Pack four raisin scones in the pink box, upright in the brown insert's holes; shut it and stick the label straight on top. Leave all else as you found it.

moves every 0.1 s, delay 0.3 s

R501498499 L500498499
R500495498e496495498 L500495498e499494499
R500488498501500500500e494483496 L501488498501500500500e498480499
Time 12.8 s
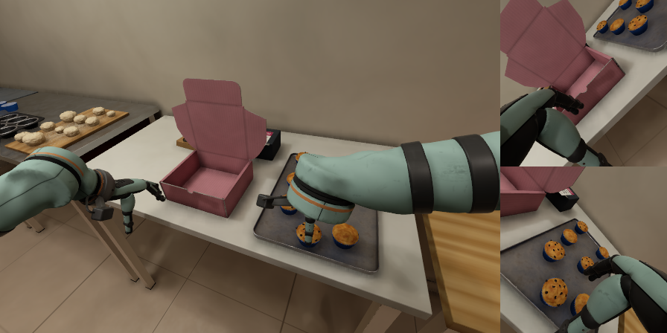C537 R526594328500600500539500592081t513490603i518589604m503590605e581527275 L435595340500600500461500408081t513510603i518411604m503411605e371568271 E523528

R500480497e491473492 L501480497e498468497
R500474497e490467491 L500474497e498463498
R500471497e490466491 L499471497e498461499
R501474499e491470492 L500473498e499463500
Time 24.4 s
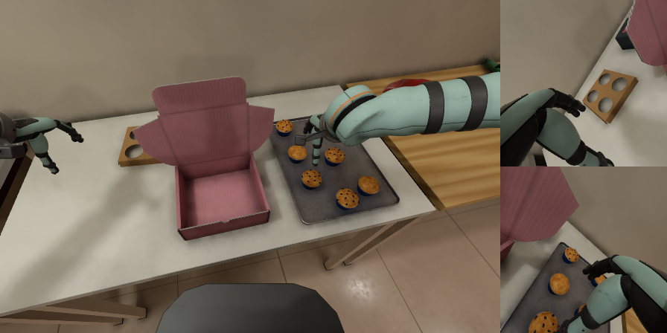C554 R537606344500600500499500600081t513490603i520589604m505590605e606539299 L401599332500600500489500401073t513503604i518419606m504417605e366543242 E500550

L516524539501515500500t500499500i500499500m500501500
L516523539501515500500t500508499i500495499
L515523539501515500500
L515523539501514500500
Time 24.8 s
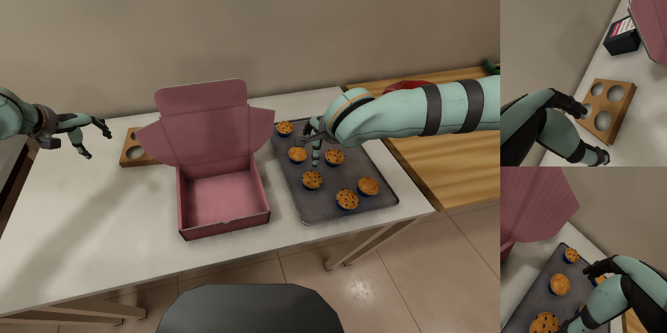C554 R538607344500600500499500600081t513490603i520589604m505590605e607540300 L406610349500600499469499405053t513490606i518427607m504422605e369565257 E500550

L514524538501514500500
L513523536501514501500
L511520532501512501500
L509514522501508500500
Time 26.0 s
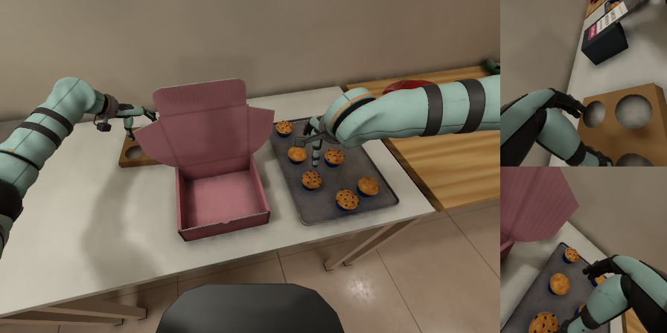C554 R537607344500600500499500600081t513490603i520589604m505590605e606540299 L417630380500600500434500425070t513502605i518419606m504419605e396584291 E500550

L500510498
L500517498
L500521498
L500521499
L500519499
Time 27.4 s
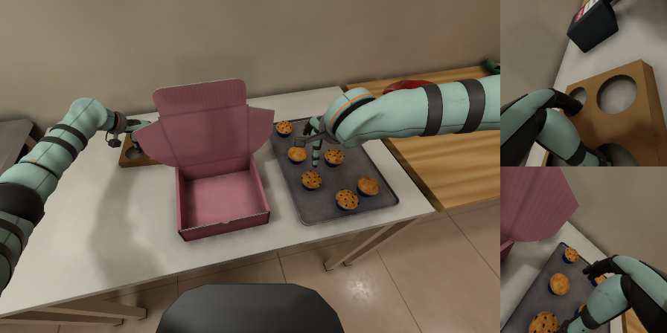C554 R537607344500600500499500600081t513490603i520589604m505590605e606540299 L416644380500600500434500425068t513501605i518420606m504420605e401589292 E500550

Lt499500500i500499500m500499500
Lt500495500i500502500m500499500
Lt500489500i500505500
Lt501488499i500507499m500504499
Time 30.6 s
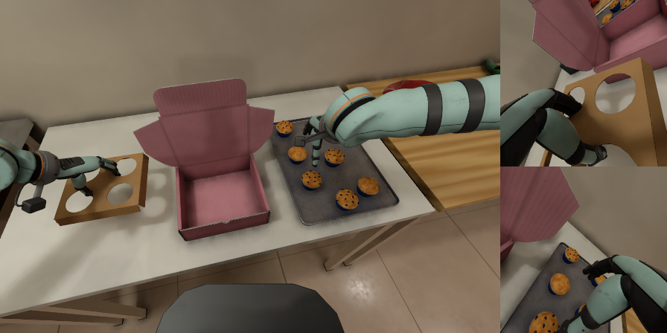C554 R537607344500600500499500600081t513490603i520589604m505590605e606540300 L413619321500600501441501419044t513489604i518430605m504435605e366562239 E500550

L550499507e511542538
L551499511e517544545
L551498512e524542548
L551498511
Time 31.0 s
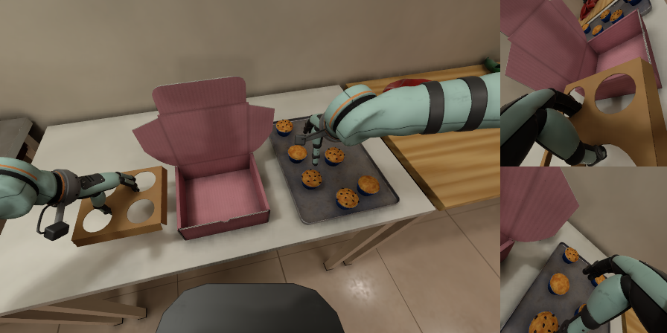C554 R537606344500600500499500600081t513490603i520589604m505590605e606540300 L431619313500600500442500418044t513489604i518430605m504434605e366567242 E500550

L551498511
L550499511
L549499511
L546499510
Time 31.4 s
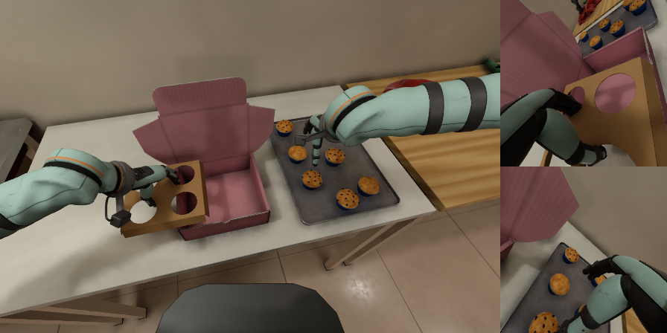C554 R537606344500600500499500600081t513490603i520589604m505590605e606540299 L453619318500600500442500418044t513489604i518430605m504434605e376585262 E500550

L535499508
L521499504
L509498501
L502498499
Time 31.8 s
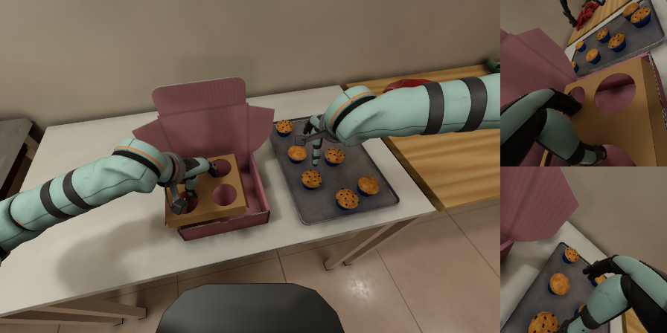C554 R537607343500600500499500600081t513490603i520589604m505590605e606540299 L475619323500600499442500418044t513489604i518430605m504434605e393594281 E500550

hold
hold
hold
hold
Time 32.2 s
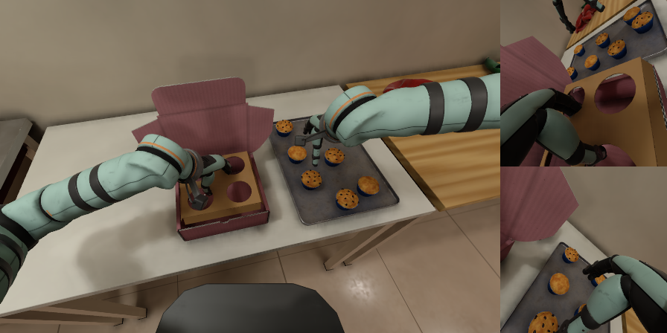C554 R537606343500600500499500600081t513490603i520589604m505590605e606540299 L481619325500600500442500418044t513489604i518430605m504434605e398596285 E500550

L499499500
hold
hold
hold
L499510503501500502500e504509496
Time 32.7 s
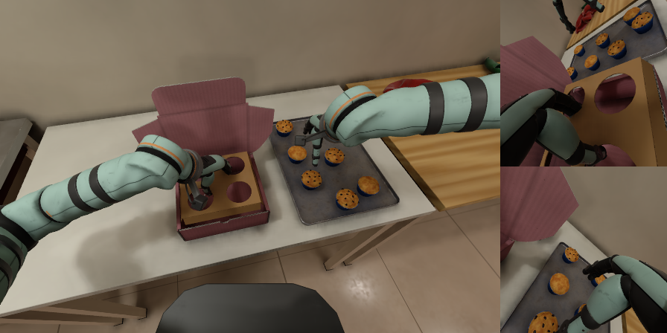C554 R537607343500600500499500600081t513490603i520589604m505590605e606540299 L481620325500600500442500418044t513489604i518430605m504434605e398596285 E500550

L499522506502500503500t502490499
L499529504
L500531501
L500530499
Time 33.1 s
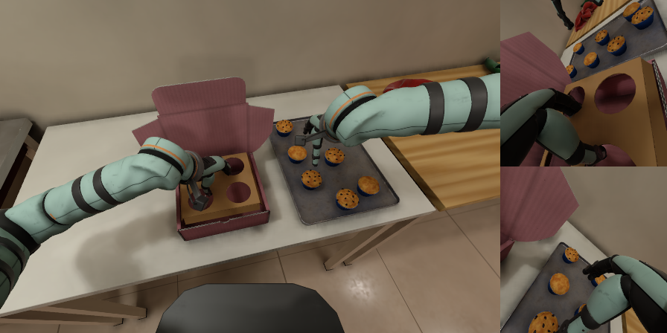C554 R537606343500600500499500600081t513490603i520589604m505590605e606540299 L480623326499600500442500418044t513489604i518430605m504434605e399597284 E500550

L499526498
L500521498
L500514499t500493500i500505500
L500507499t500498500i500502500m500501500
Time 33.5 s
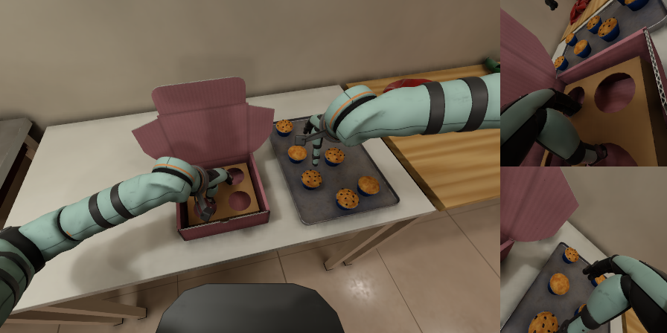C554 R537606343500600500499500600081t513490603i520589604m505590605e606540299 L480637327498600501442500418044t514489604i518430605m504435605e400603279 E500550

Lt500501500i500499500m500499500
Lt500501500i500499500m500498500
Lt500501500i500498500m500498500
Lt500501500i500498500m500497500
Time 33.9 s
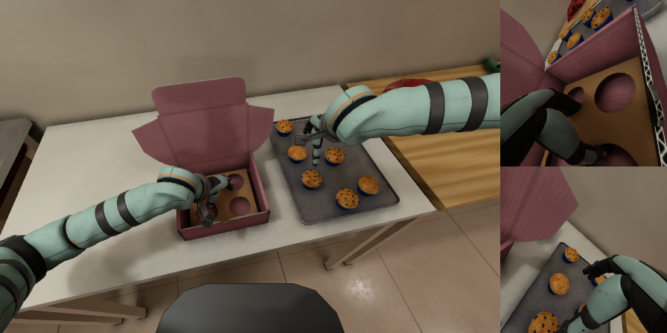C554 R537606343500600500499500600081t513490603i520589604m505590605e606540299 L480643327498600501442500418046t514491604i518430605m504434605e401606276 E500550

Lt500505500i500494500m500493500
Lt499512500i500488500m500488500
Lt499509500i500491500
Li500497500m500493500
Li500502500
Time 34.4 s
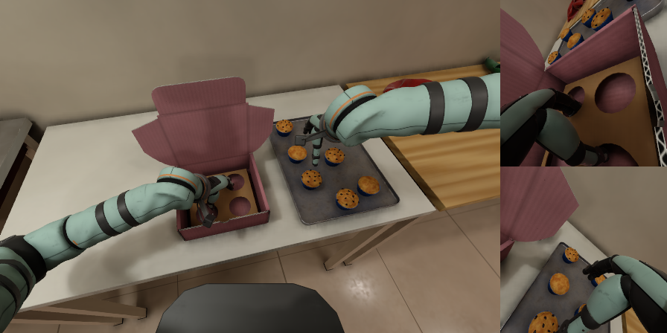C554 R537606343500600500499500600081t513490603i520589604m505590605e606540299 L480643327498600501442500418053t514493604i518426605m504430605e401606276 E500550

hold
hold
R501501498500496500500t500504501i500493501m500495500 L500484499
R502505498500491500500 L500468499
R504509498500484500500t500504501m500495500 L500457499
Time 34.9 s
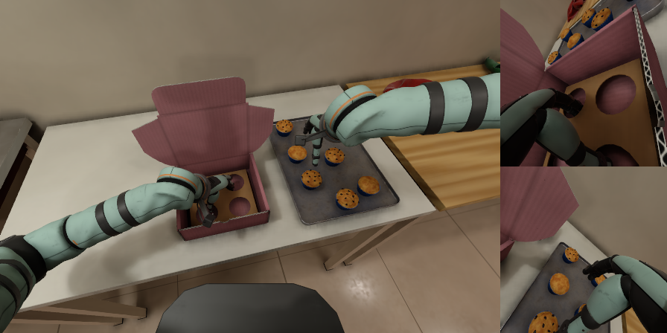C554 R537606343500600500499500600081t513490603i520589604m505590605e606540299 L480643327498600501442500418070t513502604i518419605m504419605e401606276 E500550

R505512498500479500500t500503501i501500500m500499500 L497451499500499500500
R505513497500476500500t500511502i500496501m500496501 L485454496500497500500
R504513497500475500500t500502500i500499500m500498500e511503490 L471463493500494500500
R504513497500476500500t500507501i500496501m500496500 L459475490499491500500
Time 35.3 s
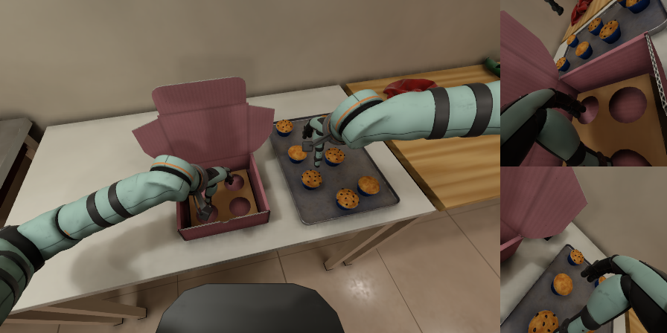C554 R538609343500600500485500599077t513493604i520582605m505585605e609542297 L480631327498600502442500418070t513502604i518420605m504419605e400602280 E500550

R504513497500476500500t500518501i499491501m500490500 L452484488499490499500
R504513496500475500500t500501500i500499500m500499500 L449488487500489499500
R504513496500475500500t500493498i500504499m500503500 L449489487500489500500
R505513497500476500500 L449489488499489500500
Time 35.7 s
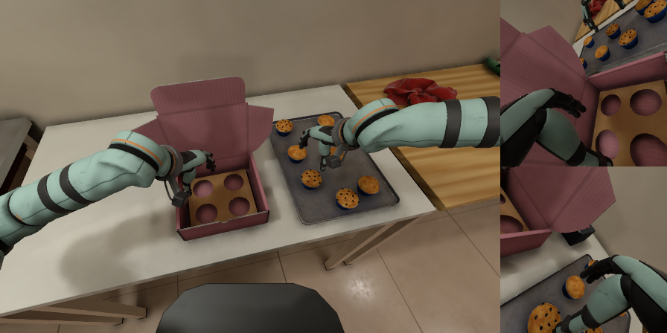C554 R540615342501600500450500587069t513499605i520580606m505582606e614544292 L468615324498600501450500413070t513502604i518420605m504419605e389591280 E500550

R505512498500479500500 L449490488499489500500e472466453
R503508499500484500500 L449490487499489500500
R502505498500490500500t500499500 L450489487499489500500
R501502498500495500500 L452489488500490500500e490461453
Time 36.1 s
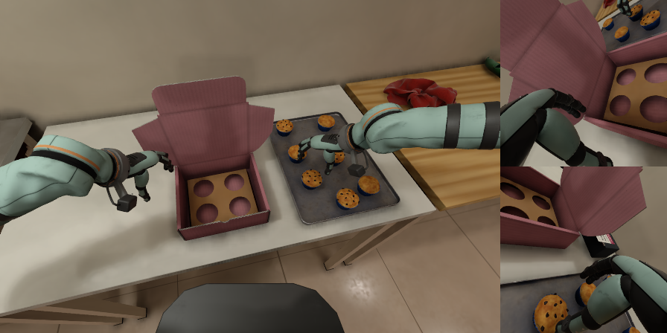C554 R543622341501600500422501562068t513500605i520580606m505581606e615544292 L446610319500600501465501406070t513502604i518420605m504419605e373578262 E500550

L457490489500491500500e496479457
L468492491500493501500e500496470
L479495494500495501500e500504480
L490498497
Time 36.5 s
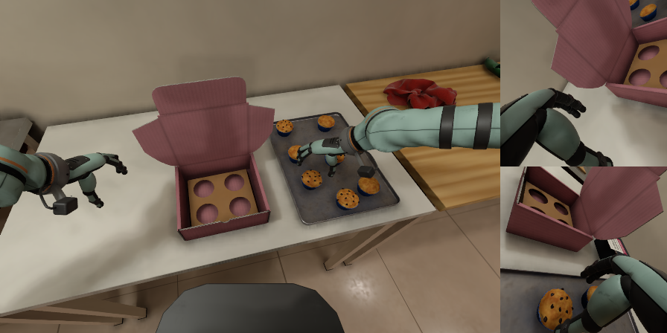C554 R544625341500600500413500548072t513497604i520581605m505582606e615545292 L424606314501600500480500402070t513502604i518420605m504419605e365560240 E500550

L497498499
hold
L501499499
hold
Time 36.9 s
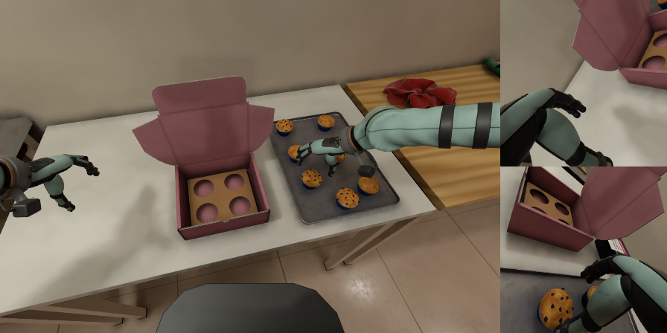C554 R544625341500600499412501548072t513497604i520581605m505582606e615545293 L414604312501600500487500401070t513502604i518420605m504419605e365560230 E500550

hold
hold
hold
hold
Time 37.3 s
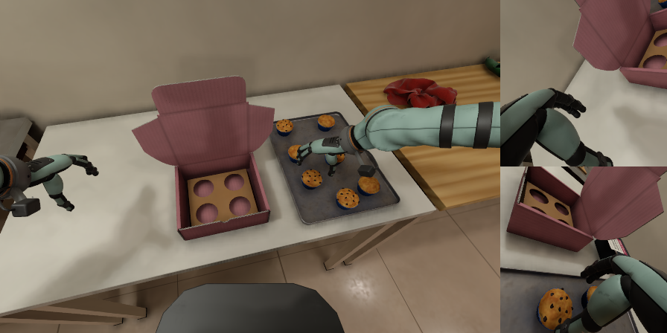C554 R544625341500600500412501548072t513497604i520581605m505582606e614545293 L414603312500600500488500401070t513502604i518420605m504419605e365560230 E500550

L501498499
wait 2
R501507498e497501503
R501515498
R501519499
R502520499t500503500i500498500m500498500
R502518498t500509500i500492500m500492500
